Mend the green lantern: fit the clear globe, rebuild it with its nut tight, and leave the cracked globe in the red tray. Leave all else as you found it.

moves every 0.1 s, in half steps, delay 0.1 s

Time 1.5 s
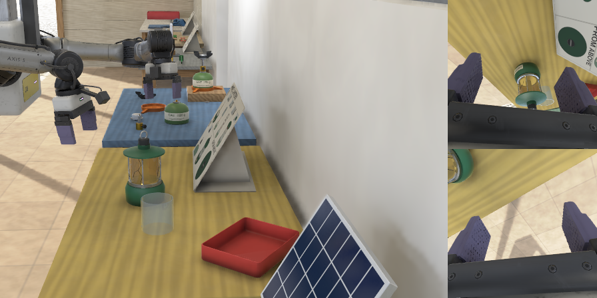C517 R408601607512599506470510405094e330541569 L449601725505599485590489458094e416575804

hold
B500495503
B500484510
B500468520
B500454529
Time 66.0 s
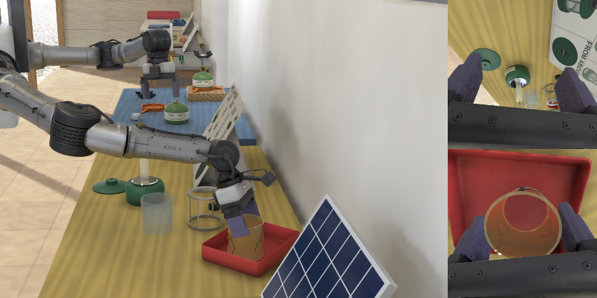C517 R513644566535593488467500406083e418584560 L448601727507599486596489474094e394576793

hold
hold
R498502501
R498496501
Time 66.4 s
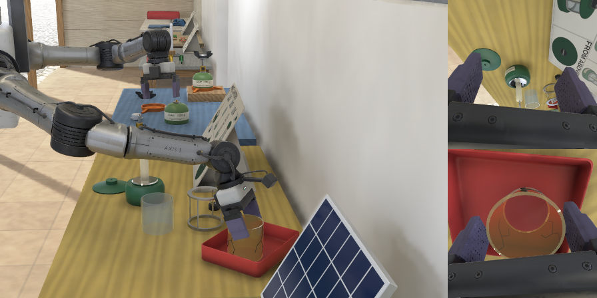C517 R514645566535593488467500406094e418584560 L448601727507599486596489474094e394576793

R500472500
R500448500
R493438504
R481446511500498500500
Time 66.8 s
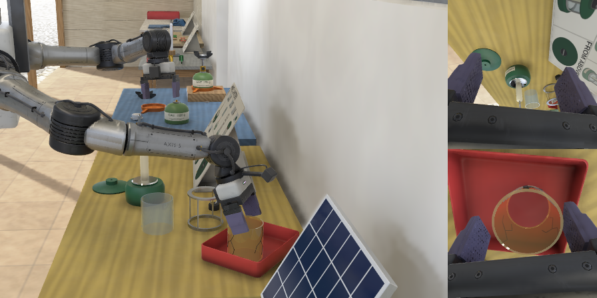C517 R513640566535593488467500406094e418582559 L448601727507599486596489474094e394576793

R455462530500496500500
R429480548500494500500
R412494556500492500500
R407502559500492500500
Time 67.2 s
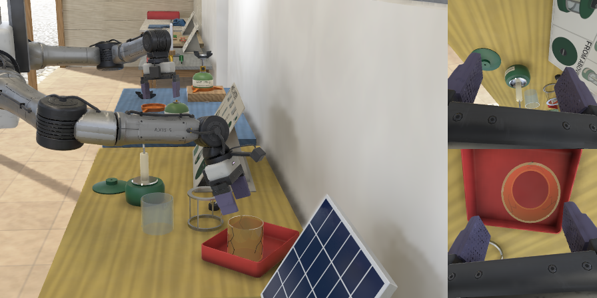C517 R505631572536593488470500405094e411578552 L448601727507599486596489474094e394576793

R408506560500494500500
R409508562500494500500
R406510561501492502500
R406510561501492502500
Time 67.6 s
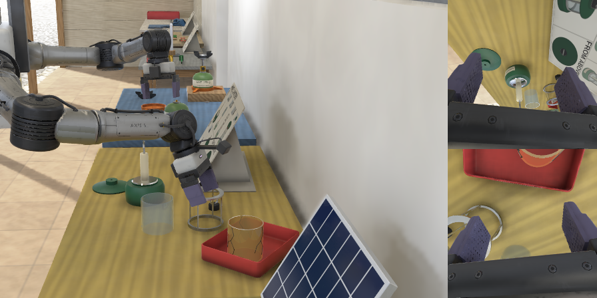C517 R486631584537592490474500403094e401576544 L448601727507599486596489474094e394576793

R408510560500492500500
R410508559502492499500e482488490
R421508550e486492492
R439506542501496502500
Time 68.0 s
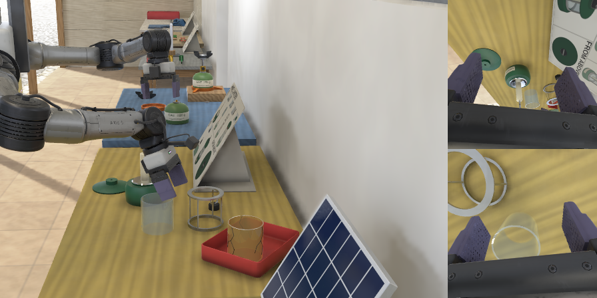C517 R467633597538592492480500402094e395575541 L448601727507599486596489474094e394576793

R465506523
R489502509
hold
hold
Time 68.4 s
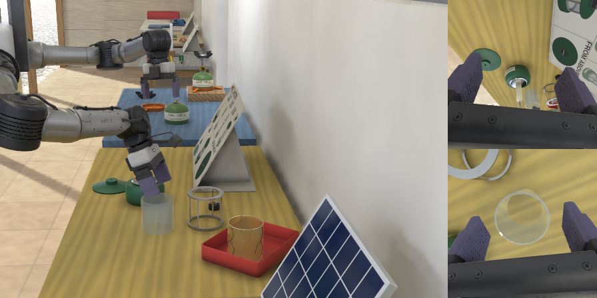C517 R458634603538592493482500402094e394575540 L448601727507599486596489474094e394576793

R499518505
R496534509
R498544508
R499546503
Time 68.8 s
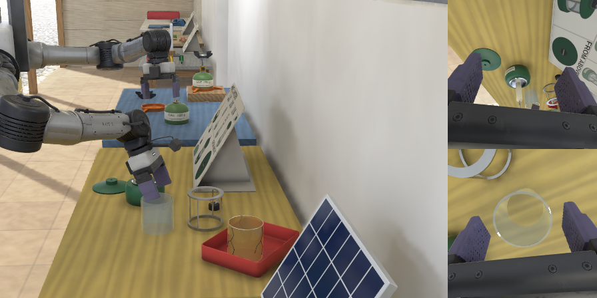C517 R458637603538592493482500402094e395576541 L448601727507599486596489474094e394576793

R500538500
R500526500
hold
R500504500
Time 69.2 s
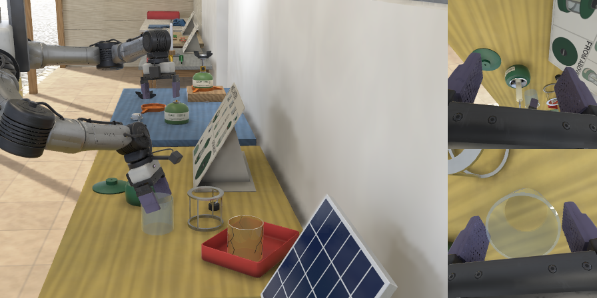C517 R458644604538592493482500402094e397579542 L448601727507599486596489474094e394576793

hold
R500500500500500500484
hold
hold
hold
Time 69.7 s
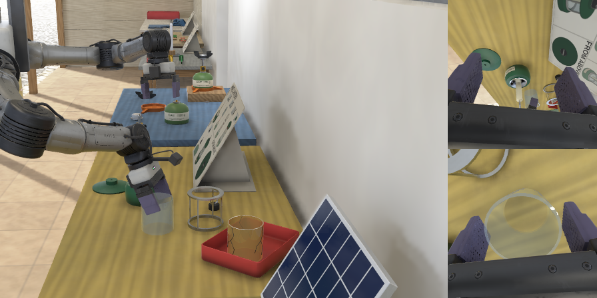C517 R458645604538592493482500402094e397579542 L448601727507599486596489474094e394576793

hold
hold
R500484500500498500500
R498458501500496500494
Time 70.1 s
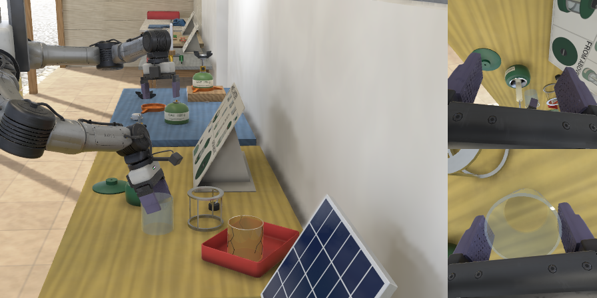C517 R458645604538592493482500402083e397579542 L448601727507599486596489474094e394576793

R498428508500490500500
R496408516500484500500
R492400533500480500500
R487404548500480500500
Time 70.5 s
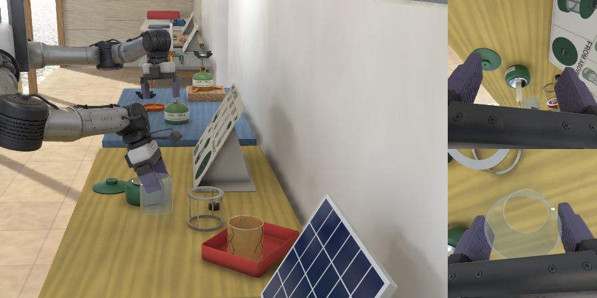C517 R457629606538592496490500400083e395575541 L448601727507599486596489474094e394576793

R482412563500480500500
R479422573500480500500e543484525
R477430582500478500500e553484533
R476436587500478500500e561488543
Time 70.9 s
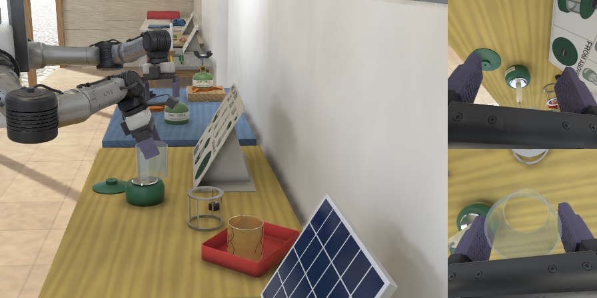C517 R454613618539592501503500400083e400572544 L448601727507599486596489474094e394576793

R473440591500478500500e566492551
R473444594500480500500
R474448593500480500500
R474456595500480500500
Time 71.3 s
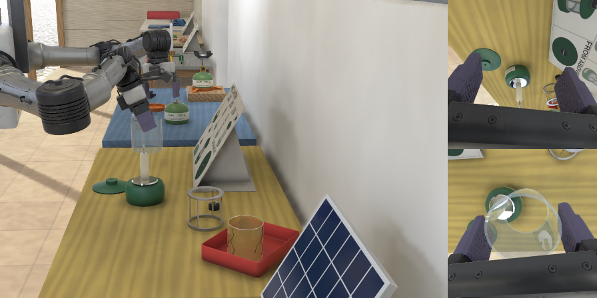C517 R448599639538592508520500402083e414570554 L448601727507599486596489474094e394577793

R477474582501482502500
R481500561501486502500
R490512534502490499500
R495510515
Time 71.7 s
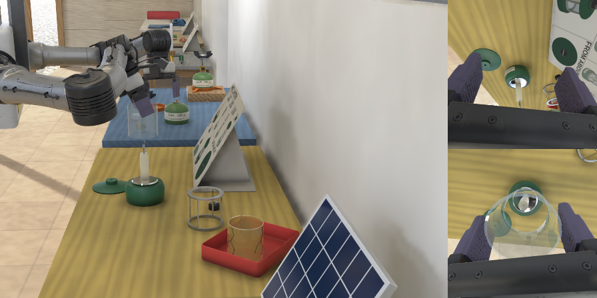C517 R443596654536592512532500405083e426568568 L448601727507599487596489474094e394577793

hold
hold
hold
R502530499
R503560501499500503500
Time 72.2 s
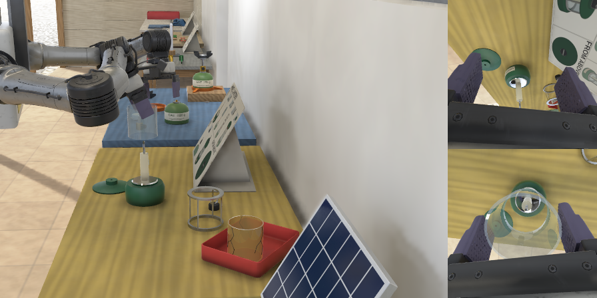C517 R443596655537592513533500406083e427569569 L448601727507599486596489474094e394577793

R501582502
R500588500
R499594498
R499590498
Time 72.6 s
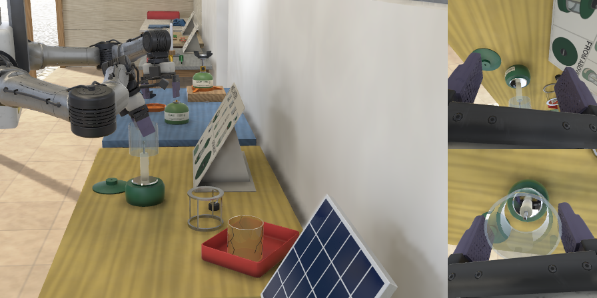C517 R444612656536593513533500406083e426577568 L448601727507599486596489474094e394577793

R500574500
R500558500
R500542500
R500530500
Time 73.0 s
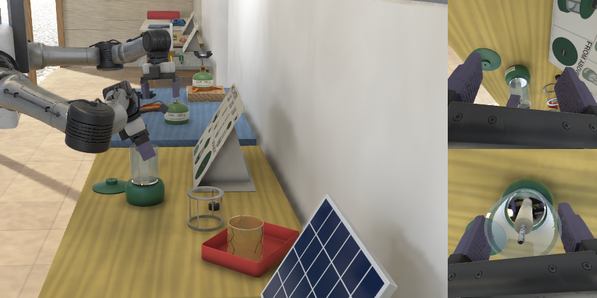C517 R443628655536593513533500406083e424585568 L448601727507599486596489474094e394577793

R500516500
hold
hold
R500502500500500500511
hold
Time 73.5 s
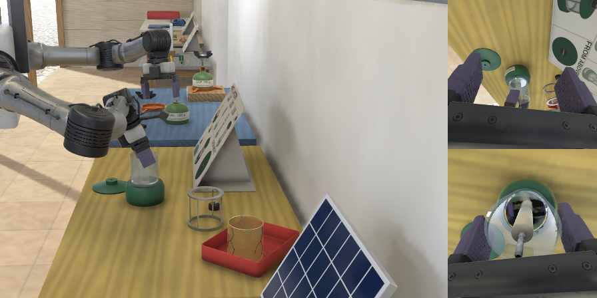C517 R443632655536592513533500406083e424587568 L448601727507599486596489474094e394577793

hold
hold
hold
hold
R502482499
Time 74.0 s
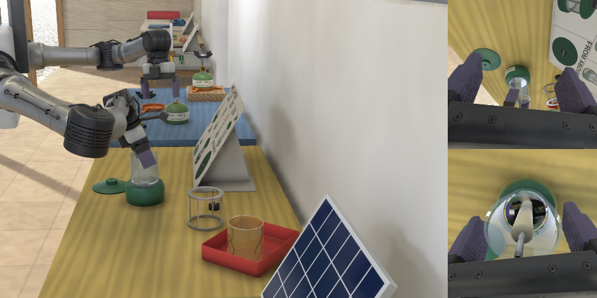C517 R443632655536592513533500406094e424587568 L448601727507599486596489474094e394577793

R502456499e504472500
R502426499500502500500
R503404498500506500500
R506394491500510500460
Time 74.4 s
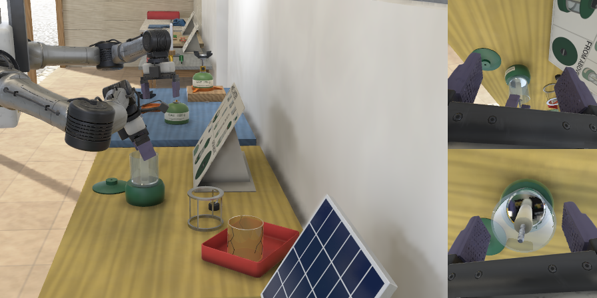C517 R444624655536592513533500405094e425582568 L448601727508599486596489474094e394576793

R515392482499512498460
R529408466499514498460
R544436450499514498500
R555476436500514500460
